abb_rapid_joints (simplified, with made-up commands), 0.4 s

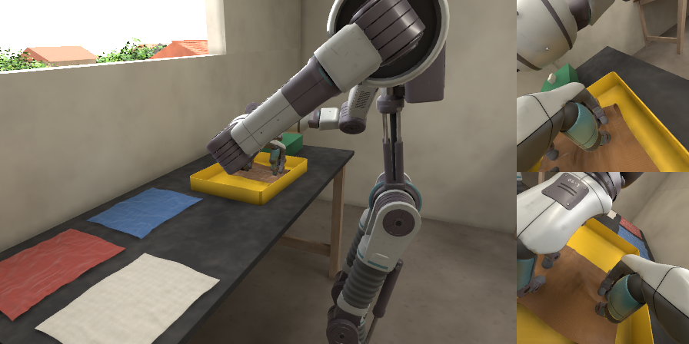R joints 14 44 -5 90 79 -83 -73, 533 -419 25, 0 0 -100, 25 97 0, 15, tips 21 41 153, 29 76 154, 6 76 154. L joints 58 -4 -89 82 66 -54 -24, 388 -395 25, 0 1 -100, 25 97 1, 15, tips 21 -40 153, 30 -75 154, 6 -76 154. Torso joints 569. Base. Camera 23 1040 565, 28 -90 -35, -96 -29 -3
T_ROB_R: MoveAbsJ [14.1,43.8,-5.0,90.1,79.4,-82.9,-72.8], v10, fine, tool0;
T_ROB_R: g_MoveTo 14.5;
T_ROB_R: Set_thumb [21.3,41.2,152.8];
T_ROB_R: Set_index [29.5,76.1,154.2];
T_ROB_R: Set_middle [6.0,76.0,154.2];
T_ROB_L: MoveAbsJ [58.2,-3.5,-88.8,81.7,65.6,-53.8,-23.5], v10, fine, tool0;
T_ROB_L: g_MoveTo 15.2;
T_ROB_L: Set_thumb [21.1,-39.7,153.3];
T_ROB_L: Set_index [29.8,-74.9,154.3];
T_ROB_L: Set_middle [5.6,-75.7,154.2];
Set_torso [569.2];
Set_base [0.0,0.0,0.0];

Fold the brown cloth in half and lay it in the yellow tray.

T_ROB_R: MoveAbsJ [13.8,44.3,-4.5,89.4,80.0,-83.0,-73.8], v30, fine, tool0;
T_ROB_R: g_MoveTo 16.2;
T_ROB_R: Set_thumb [21.3,39.1,153.8];
T_ROB_R: Set_index [30.5,76.1,155.2];
T_ROB_R: Set_middle [6.0,76.2,154.3];
T_ROB_L: MoveAbsJ [58.1,-4.5,-88.8,80.6,65.5,-53.8,-23.5], v30, fine, tool0;
T_ROB_L: g_MoveTo 14.7;
T_ROB_L: Set_thumb [22.1,-40.7,153.3];
T_ROB_L: Set_index [29.2,-76.6,154.6];
T_ROB_L: Set_middle [5.7,-75.7,154.1];
Set_base [0.0,-0.2,0.0];
